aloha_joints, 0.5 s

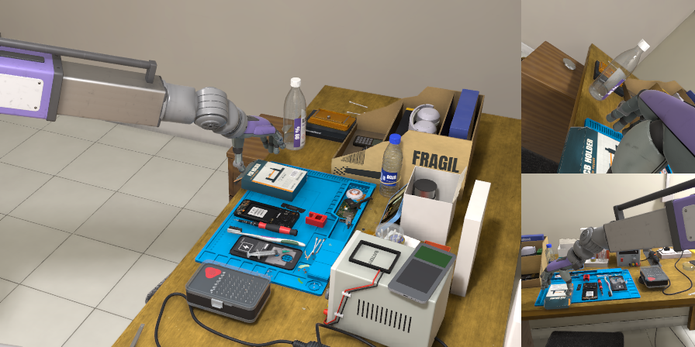R joints 63 73 167 39 -37 -56, 464 -615 67, 14 -11 -98, 85 -50 17, 73, tips 15 3 122, 21 94 122, 4 89 123, -12 88 119, -28 93 103. Torso joints 597. Camera -850 -868 881, 83 15 -54, 18 -98 0
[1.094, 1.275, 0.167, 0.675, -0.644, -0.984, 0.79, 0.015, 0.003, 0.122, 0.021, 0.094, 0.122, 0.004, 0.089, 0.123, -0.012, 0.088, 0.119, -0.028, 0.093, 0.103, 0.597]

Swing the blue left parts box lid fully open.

[1.016, 1.191, 0.112, 0.658, -0.213, -0.753, 0.52, 0.015, 0.017, 0.122, 0.021, 0.081, 0.123, 0.004, 0.079, 0.123, -0.012, 0.079, 0.119, -0.027, 0.081, 0.107, 0.597]
